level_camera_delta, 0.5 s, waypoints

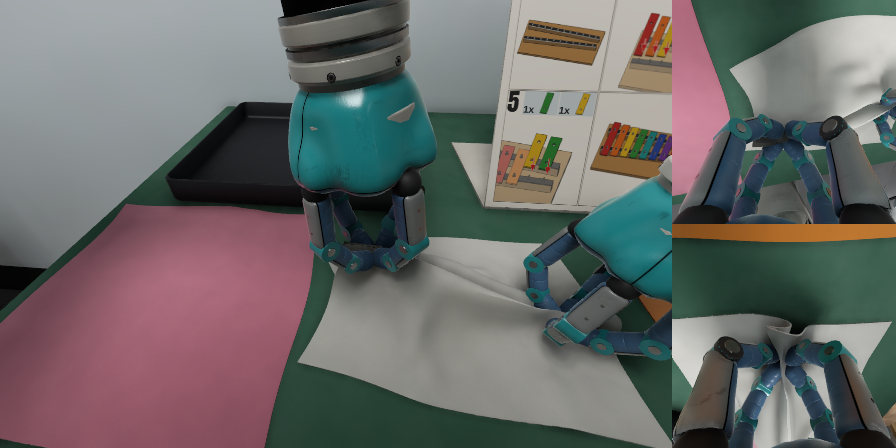R 185 216 132, -16 99 3, -78 -11 -61, 8, tips 0 -12 118, 9 0 117, 0 10 117, -10 0 117. L 29 162 159, 18 98 -3, 79 -12 60, 6, tips 0 10 120, 10 0 120, 0 -9 120, -7 0 119. Base. Head 4 40. Camera 226, 0 64 77, 100 0 0

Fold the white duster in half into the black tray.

R504503498500500500492t500512496i484500491m500484492r516500492 L500500500500500500494t500488492i479500486m500520486r518500487 E500501
